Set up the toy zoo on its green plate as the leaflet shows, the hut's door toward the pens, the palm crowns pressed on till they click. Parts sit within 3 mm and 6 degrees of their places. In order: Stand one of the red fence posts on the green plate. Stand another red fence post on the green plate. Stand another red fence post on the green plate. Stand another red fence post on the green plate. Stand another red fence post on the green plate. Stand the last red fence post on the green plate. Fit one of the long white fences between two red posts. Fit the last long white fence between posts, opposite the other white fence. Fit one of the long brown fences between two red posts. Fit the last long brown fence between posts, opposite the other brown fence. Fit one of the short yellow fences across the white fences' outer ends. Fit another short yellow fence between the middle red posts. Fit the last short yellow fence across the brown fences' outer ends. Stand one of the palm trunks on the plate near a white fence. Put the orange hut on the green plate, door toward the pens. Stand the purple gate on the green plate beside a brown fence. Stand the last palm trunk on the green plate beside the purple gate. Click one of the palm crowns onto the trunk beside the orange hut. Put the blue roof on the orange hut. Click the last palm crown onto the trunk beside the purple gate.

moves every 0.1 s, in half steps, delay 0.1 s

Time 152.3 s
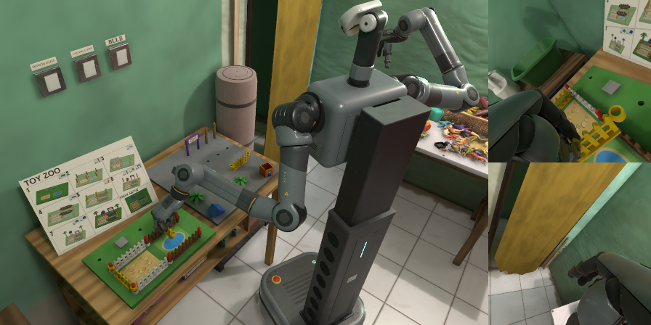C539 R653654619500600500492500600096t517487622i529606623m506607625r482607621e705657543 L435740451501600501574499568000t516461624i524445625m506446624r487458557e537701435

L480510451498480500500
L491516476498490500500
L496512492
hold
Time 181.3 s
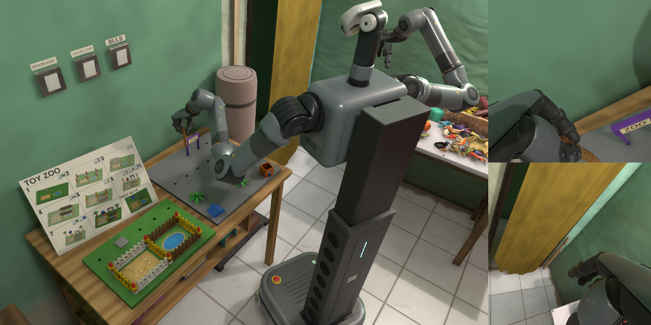C539 R653654619500600500492500600096t517487622i529606623m506607625r482607621e705657543 L438721570499600501591501458003t517463623i524445624m506441625r487458557e492698478

L456502402498492500500
L456500402498492500500
L456498400500492500500
L456500400500490500500
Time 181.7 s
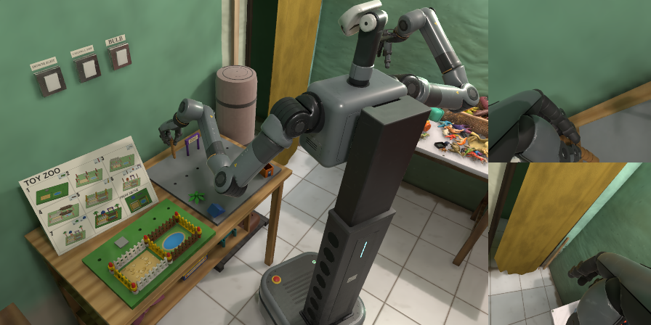C539 R653654619500600500492500600096t517487622i529606623m506607625r482607621e705657543 L428722548499600500593501464003t517463623i524445624m506441625r487458557e494697463

L456500400498490500500
L456500402498492500500e509486442
L456500402498492500500
L456500402500490500500
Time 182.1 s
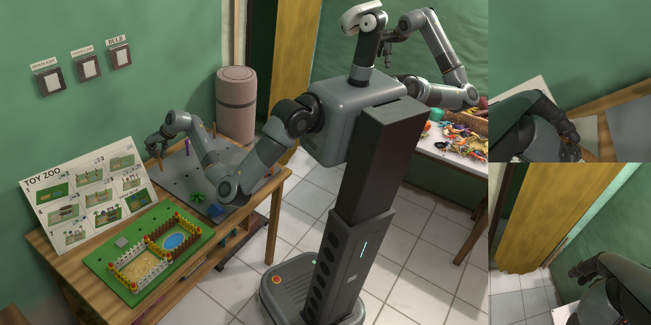C539 R653654619500600500492500600096t517487622i529606623m506607625r482607621e705657543 L418722527499600499595500470003t517463623i524445624m506441625r487458557e496695450

L456500402500490500500t501483494m500511495r500499499
L456500400498492500500
L454498400498492502500
L454500400500490502500
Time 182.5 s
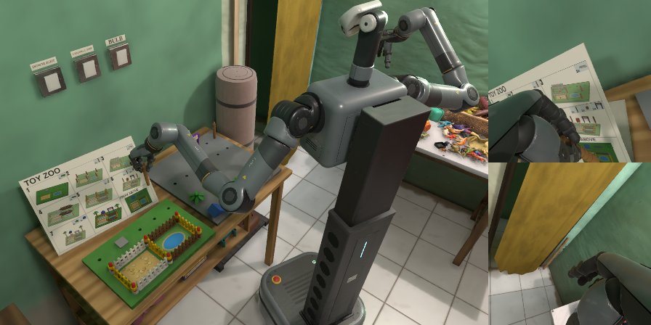C539 R653654619500600500492500600096t517487622i529606623m506607625r482607621e705657543 L408721505499600499597501476003t517463623i524445624m506441625r486457556e499692442

L456500402500490500500
L458500402500492500500e503480470
L456500402500492502500
L456500400498492502500
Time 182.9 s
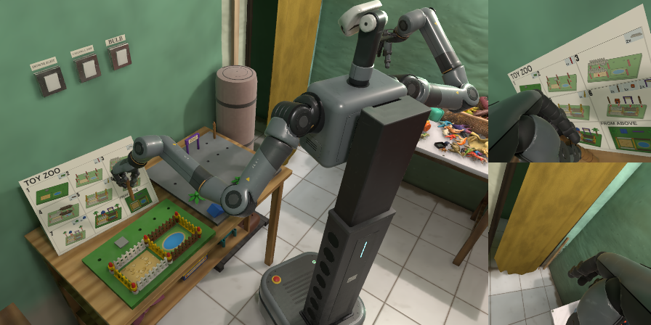C539 R653654619500600500492500600096t517487622i529606623m506607625r482607621e705657543 L398722484499600499599501483003t517463623i524445624m506441625r486457556e500688436

L456500400498490500500
L456498402500490500500
L456498402500492502500
L456500400498492502500
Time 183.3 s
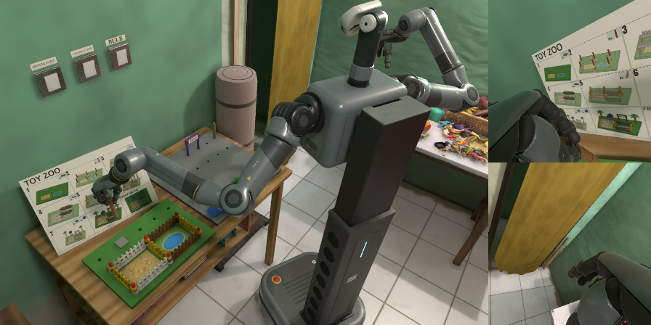C539 R653654619500600500492500600096t517487622i529606623m506607625r482607621e705657543 L388722462499600499599501489003t517463623i524445624m506441625r486457556e498684433

L456502402498490502500
L462520412500492500500
L469550431500494500500i499507498
L480574457
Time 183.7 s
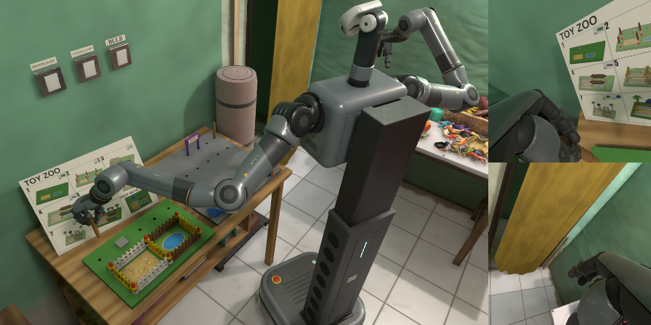C539 R653654619500600500492500600096t517487622i529606623m506607625r482607621e705657543 L379727443499600499600501495003t517463623i524445624m506441625r486457556e493680434

L493584482498498502500
L500574498
L502554504
L500528502
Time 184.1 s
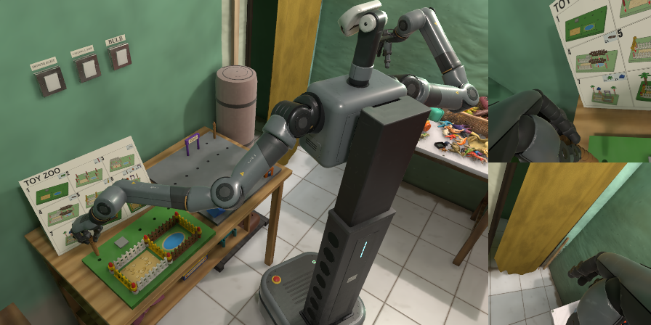C539 R653654619500600500492500600096t517487622i529606623m506607625r482607621e705657543 L378742440499600498600501496003t517463623i524445625m506441625r486457556e492683439

L500510502
hold
hold
hold
L500510502502500502500
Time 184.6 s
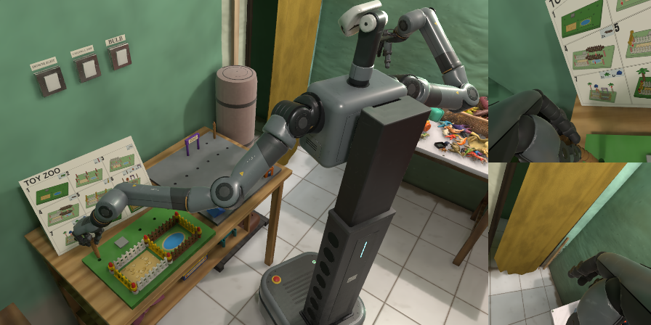C539 R653654619500600500492500600096t517487622i529606623m506607625r482607621e705657543 L378743441498600498600501496003t517463623i524445625m506441625r486457556e491684440

L500518502504500504500
L500522502504500504500
L500522502
L500520500502500502500
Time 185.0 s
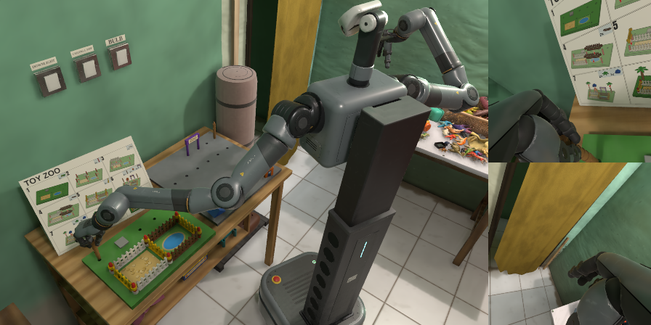C539 R653654619500600500492500600096t517487622i529606623m506607625r482607621e705657543 L378747441496600500600504496003t517463623i524445625m506441625r486457556e492685441

L500518500
L502516500
L500514500
L500508500
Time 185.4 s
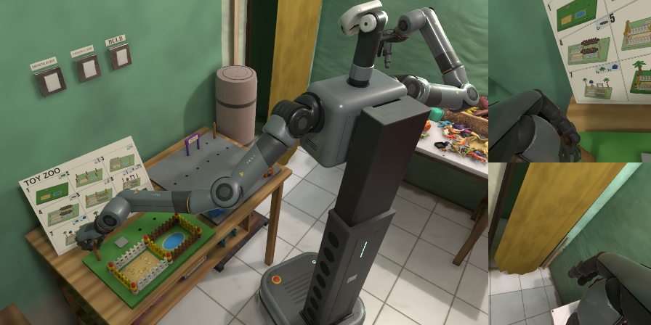C539 R653654619500600500492500600096t517487622i529606623m506607625r482607621e705657543 L378751441496600501600505496003t517463623i524445625m506441625r486457556e491686443

hold
hold
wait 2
Lt501487496i500505498m500509496
Lt500496499i500502500m500503499
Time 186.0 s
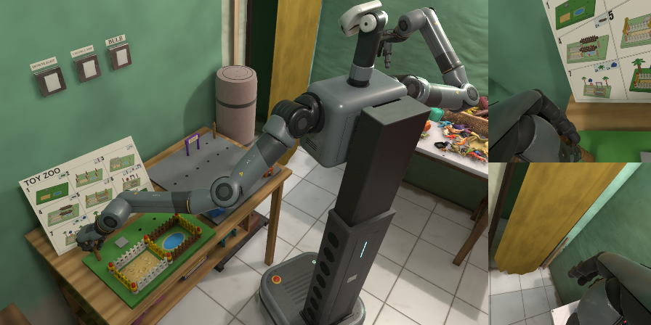C539 R653654619500600500492500600096t517487622i529606623m506607625r482607621e705657543 L378752441495600501600505496003t517463623i524445625m506441625r486457556e491686443

Lt500501500i500499500m500499500
Lt500501500i500499500
Lt500501500i500498500m500498500
Lt500502500i500497500m500498500
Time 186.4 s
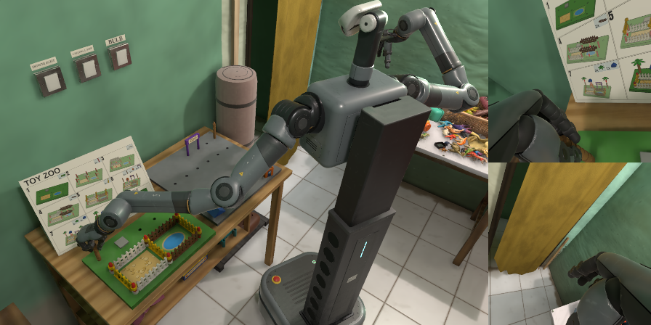C539 R653654619500600500492500600096t517487622i529606623m506607625r482607621e705657543 L378752441495600501600505496007t516465624i524444625m506439625r486457556e491686443

Lt500505500i501492500m500494500r500501502
Lt500509499i501488499m500491499r500501505
L500500500t500507500i501491500m500494500r500501505
Lm500499500r500501505
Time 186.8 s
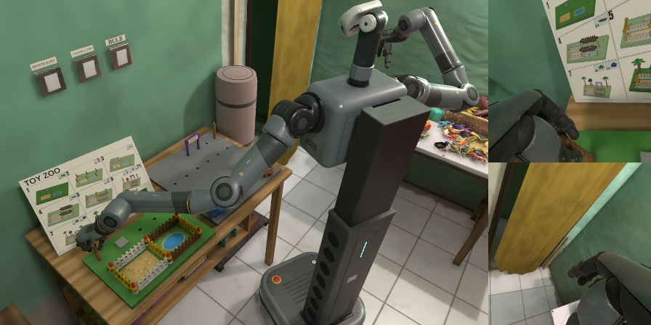C539 R653654619500600500492500600096t517487622i529606623m506607625r482607621e705657543 L378752441496600501600505496022t516471623i525435624m506432624r487458559e491686443

L500498500i500499500r500501505
L500490500r500501505
L500478500
L500460500
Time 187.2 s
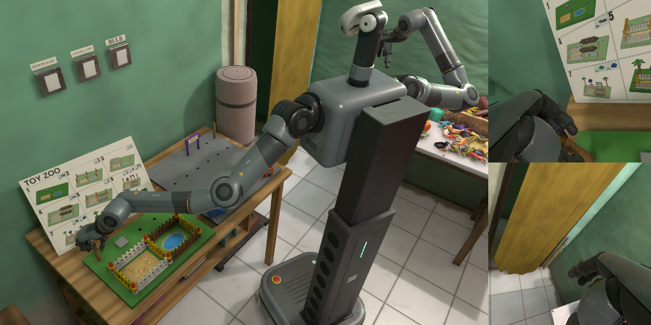C539 R653654619500600500492500600096t517487622i529606623m506607625r482607621e705657543 L378750441496600501600504496025t516474624i525432625m506432625r487459566e492686442

L500448500
L500456500
L500472500
L500486500
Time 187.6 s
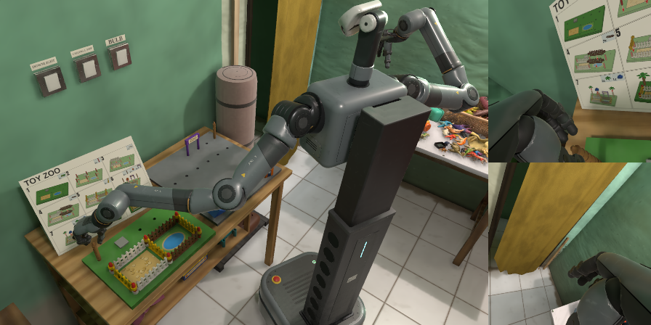C539 R653654619500600500492500600096t517487622i529606623m506607625r482607621e705657543 L378741441495600501600505496025t516474624i525432624m506432625r487459566e493684438

hold
hold
hold
L504488502t501505500i500495500m500495500
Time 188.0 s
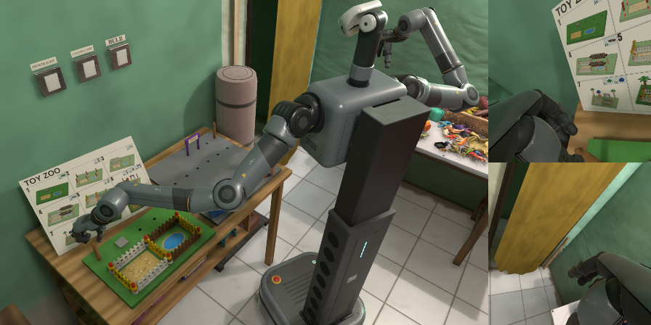C539 R653654619500600500492500600096t517487622i529606623m506607625r482607621e705657543 L378740441495600501600505496025t516474624i525432624m506432625r487459566e493684438

L512480509500502500500t501511500i501489500m500489500
L533484527500506500500t500516500i501485500m500484500
L556492544500510500500i501488500e551516470
L574498557500512498500m500493500e561518469
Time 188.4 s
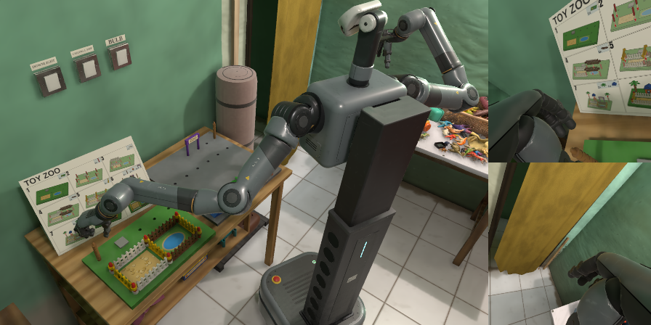C539 R653654619500600500492500600096t517487622i529606623m506607625r482607621e705657543 L385737447495600501600505492054t517488624i527418625m506417625r487459566e500686433

L579500564500514498500
L581502566500514498500
L583502566500516498500
L583502566500516498500
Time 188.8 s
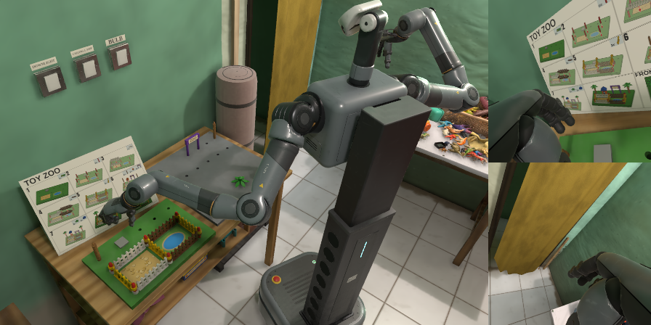C539 R653654619500600500492500600096t517487622i529606623m506607625r482607621e705657543 L403737460496600501598504481059t516491624i527415625m506415625r487459566e514691428

L583502566500514498500
L583502566500514498500
L583502568502516498500
L583502568500516496500
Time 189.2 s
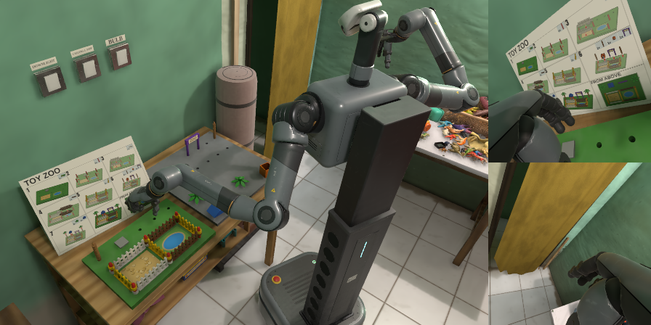C539 R653654619500600500492500600096t517487622i529606623m506607625r482607621e705657543 L421736474496600501596504471059t516491624i527415625m506415625r487459566e526693427

L583502566500516496500
L583502566500514498500
L583502566500514498500
L583500568500516498500
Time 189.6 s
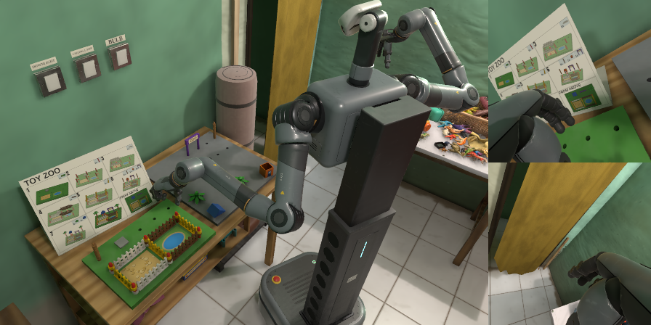C539 R653654619500600500492500600096t517487622i529606623m506607625r482607621e705657543 L440736488497600501592503461059t516491624i527415625m506415625r487459566e536695427

L581500566500516498500
L581500566500514498500e532502501
L583502566500514498500
L583502566500514498500
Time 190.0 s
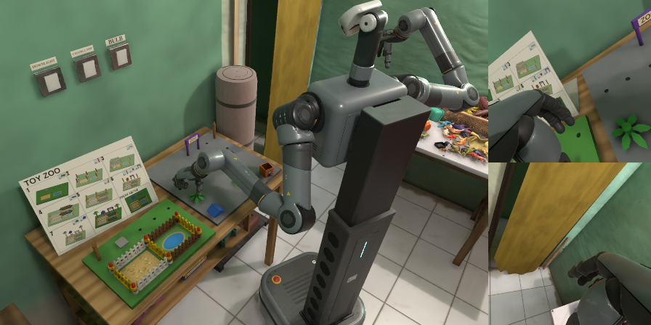C539 R653654619500600500492500600096t517487622i529606623m506607625r482607621e705657543 L458736503498600501587502451059t516491624i527415625m506415625r487459566e544695428

L581500566500516498500
L581500564500516498500
L581500564500514498500e512500505
L581500566500514498500e500500500
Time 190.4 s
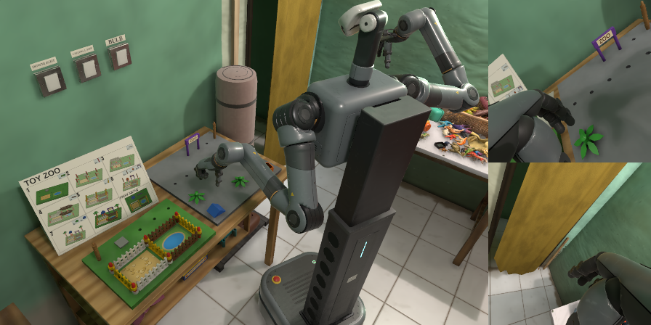C539 R653654619500600500492500600096t517487622i529606623m506607625r482607621e705657543 L476736517499600501581502442059t516491624i527415625m506415625r487459566e549696430

L581500566500516498500e492504502
L583502566500516498500e497510512
L581502564500514498500e503516520
L581500566500514498500
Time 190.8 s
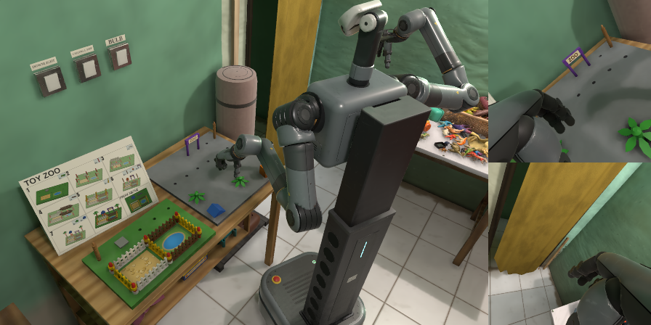C539 R653654619500600500492500600096t517487622i529606623m506607625r482607621e705657543 L494736531499600501574501433059t516491624i527415625m506415625r487459566e549698433

L583500566500516498500e491520528
L581498566500516500500e473520525
L581500564500514500500e475522533
L581500564500514498500e486524543
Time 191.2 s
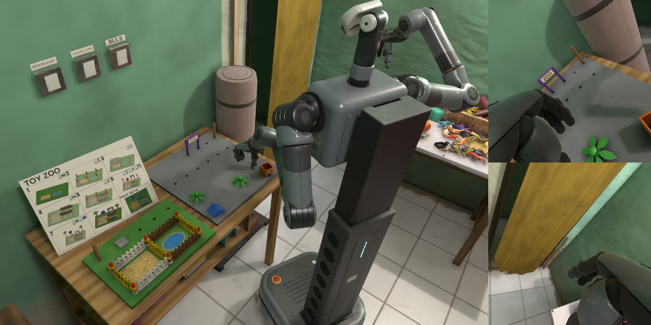C539 R653654619500600500492500600096t517487622i529606623m506607625r482607621e705657543 L512736545499600501567501425059t516491624i527415625m506415625r487459566e545703439

L581502566500514498500e472526547
L577512563500514498500e472524549
L570528557500512498500e476520545
L548552538500508498500e483512525
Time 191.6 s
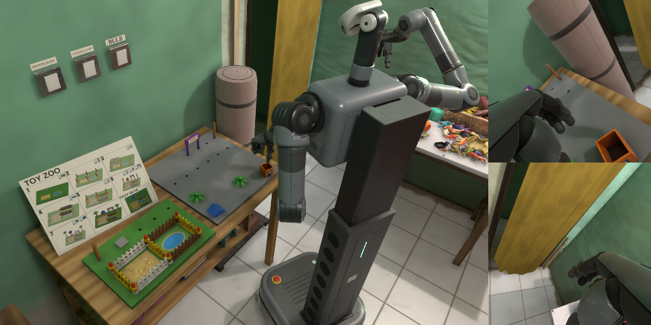C539 R653654619500600500492500600096t517487622i529606623m506607625r482607621e705657543 L530739558500600501559500419059t516491624i527415625m506415625r487459566e541708450

L523570517502506498500e490504504
L506560504e494500494
L500538498e496498496
L498518498
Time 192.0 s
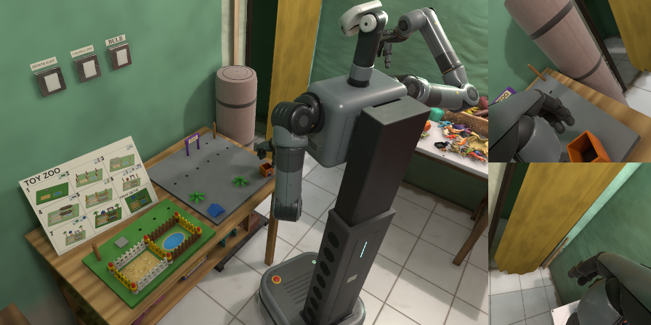C539 R653654619500600500492500600096t517487622i529606623m506607625r482607621e705657543 L533751561501600501557501418059t516491624i527415625m506415625r487459566e539709451

hold
L500500500
hold
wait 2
L498508502500498500500t501497500i500501500m500501500
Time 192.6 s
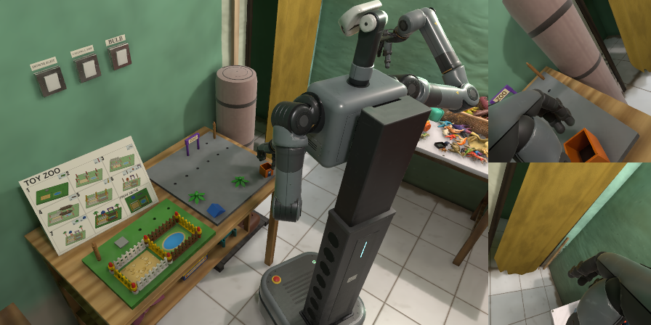C539 R653654619500600500492500600096t517487622i529606623m506607625r482607621e705657543 L533751561501600501557501418059t516491624i527415625m506415625r487459566e539709450

L496516504t501493499i500503500m500503499r500500499
L498526502t500498500i500501500m500501500r500501500
L498534500t500501500i500501500m500501500r500500501
L498530500r500500501
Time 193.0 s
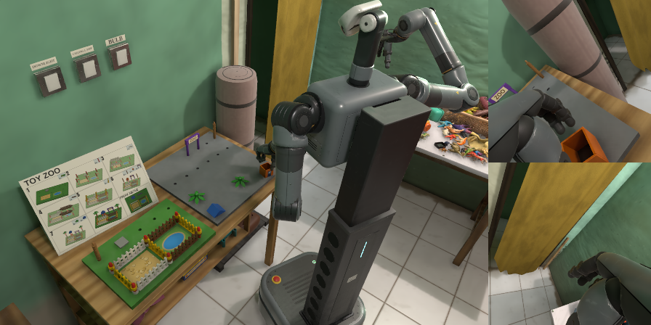C539 R653654619500600500492500600096t517487622i529606623m506607625r482607621e705657543 L533756561501600501557501418054t517487624i527417625m506417624r487460566e539709451

L500520500
L500510500
hold
hold
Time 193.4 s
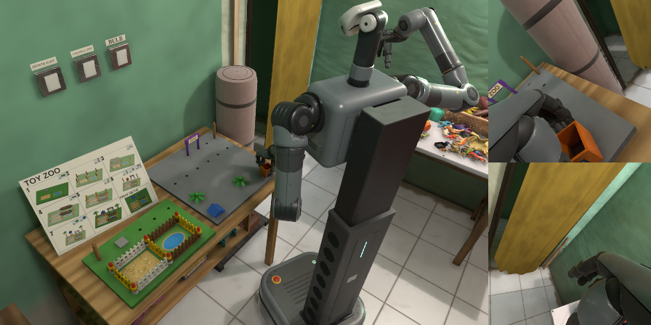C539 R653654619500600500492500600096t517487622i529606623m506607625r482607621e705657543 L533760561501600501558501418055t517489624i527417625m506417625r487460567e539709451

hold
Lt500495500i500505500m500505500
hold
Li500505500m500505500
Lt500496500i500505500m500505500
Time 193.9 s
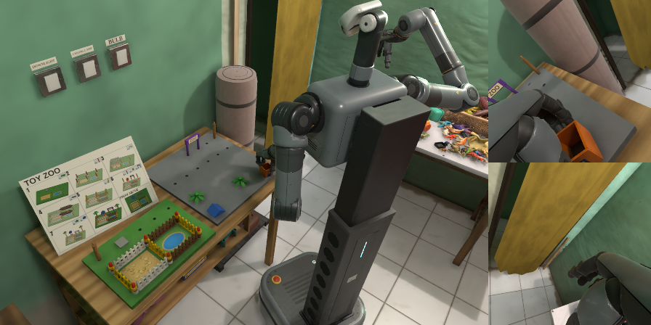C539 R653654619500600500492500600096t517487622i529606623m506607625r482607621e705657543 L533760561501600501557501418046t517485624i526422625m506422625r487460567e539709451

Lt500496500i500505500m500505500
Lt500501500i500505500m500505500
Lt500495499i500501499m500502499r500500499
Lt501488498i500503499m500503498r500500497
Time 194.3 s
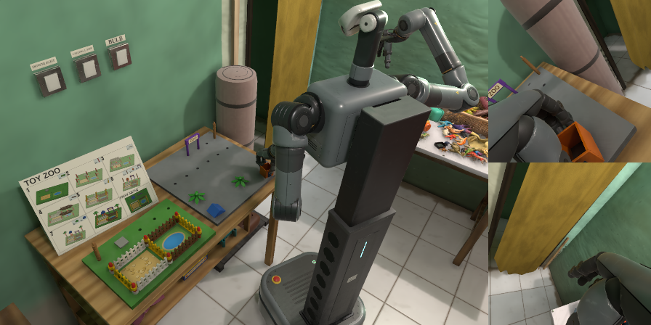C539 R653654619500600500492500600096t517487622i529606623m506607625r482607621e705657543 L533759561501600501557501418043t517485624i526426625m506426625r487460567e539709451

Lt501482497i500505499m500505498
Lr500500497
Li499508499m500508498r500500497
Lr500500497
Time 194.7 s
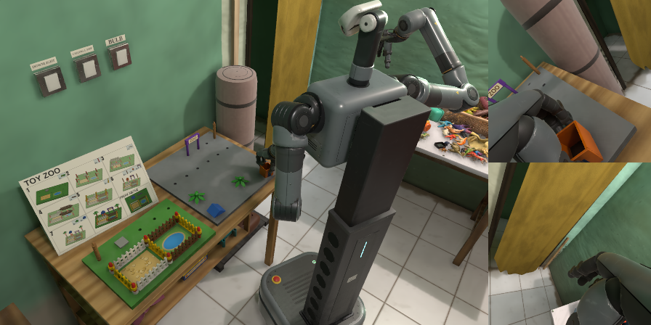C539 R653654619500600500492500600096t517487622i529606623m506607625r482607621e705657543 L533760561501600501557501418041t517482623i526424624m506424624r487460563e539709451

Lr500500497
Lr500500497
hold
L500494500r500499498
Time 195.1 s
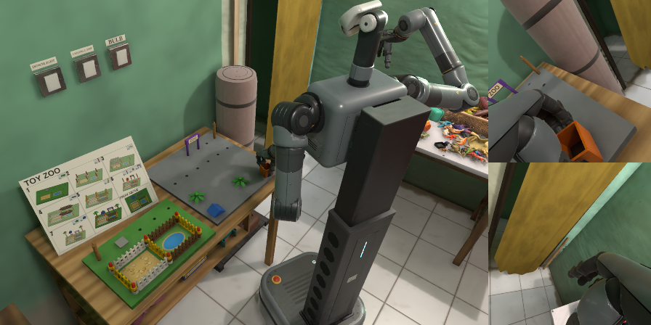C539 R653654619500600500492500600096t517487622i529606623m506607625r482607621e705657543 L533759561501600501557501418041t517482623i526425624m506425624r487459559e539709451

L500482500
L500460500
L498434500r500499498
L484424489
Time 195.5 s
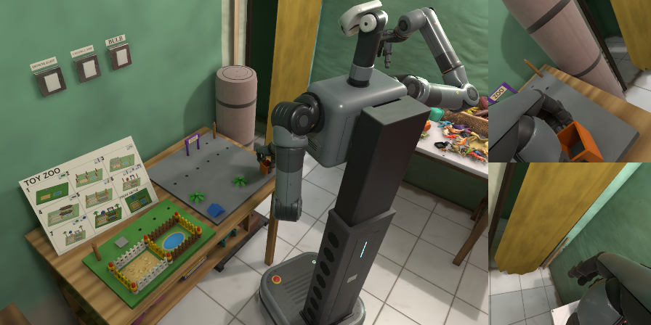C539 R653654619500600500492500600096t517487622i529606623m506607625r482607621e705657543 L532749561501600502557501418041t517482623i526425624m506425624r487458557e539709451

L461432470498498500500
L438454451498496500500e480484461
L423480441500494500500e472474445
L417496438500494500500
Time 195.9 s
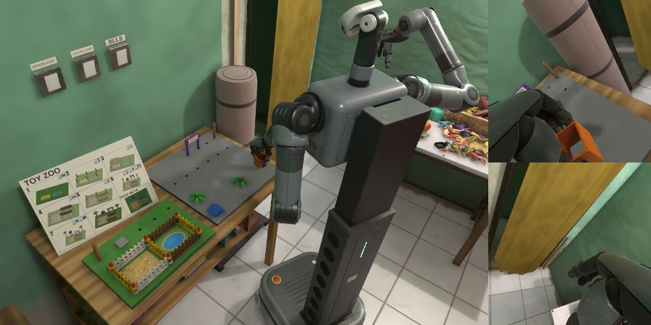C539 R653654619500600500492500600096t517487622i529606623m506607625r482607621e705657543 L518741550501600501560500420041t517482623i526425624m506425624r486458556e536705443

L417500438
L417500436500496502500
L417500436500494502500
L417500436498494500500
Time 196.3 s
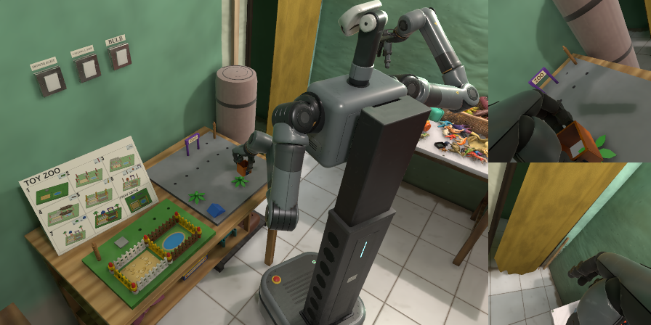C539 R653654619500600500492500600096t517487622i529606623m506607625r482607621e705657543 L502741538501600501562501422041t517482623i526425624m506425624r486458556e532697430

L415500438498494500500
L415500438500494502500
L417500436500494502500e482456459
L417500436500494500500
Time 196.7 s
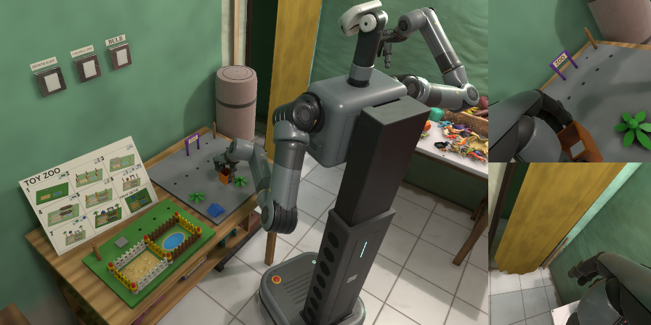C539 R653654619500600500492500600096t517487622i529606623m506607625r482607621e705657543 L483741525501600501565500424041t517482623i526425624m506425624r486458556e527688421

L417498436500494500500
L417500436
L417500436500496502500
L415500436500494502500
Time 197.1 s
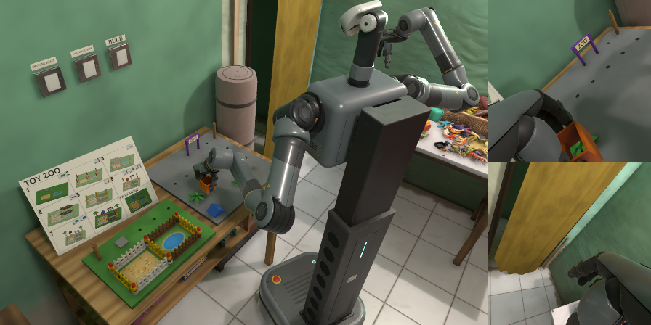C539 R653654619500600500492500600096t517487622i529606623m506607625r482607621e705657543 L465741511501600501568500427041t517482623i526425624m506425624r486458556e523679415

L415498438500494502500
L417498438500494500500
L417500436500494500500
L417500436498494500500
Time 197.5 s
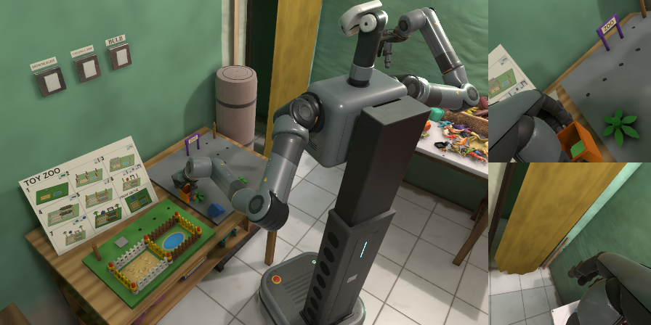C539 R653654619500600500492500600096t517487622i529606623m506607625r482607621e705657543 L446741498501600501571500429041t517482623i526425624m506425624r486458556e517671412

L417498438500494502500
L417498438500494502500e460458498
L417500436e456456502
L415498436500496500500t502485498r500499500
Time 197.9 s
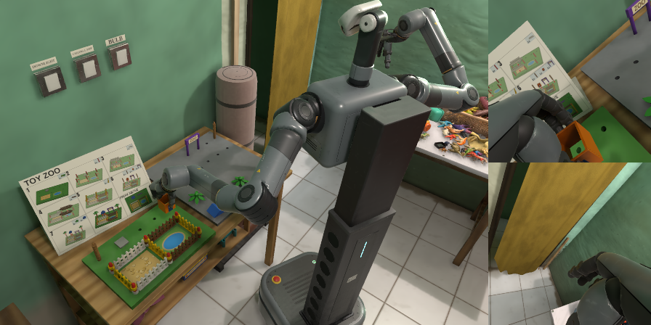C539 R653654619500600500492500600096t517487622i529606623m506607625r482607621e705657543 L428742484500600500573500432041t517482623i526425624m506425624r486458556e508662412

L415498436500494500500
L417498438500494502500
L417498438500494502500
L419502436498494500500
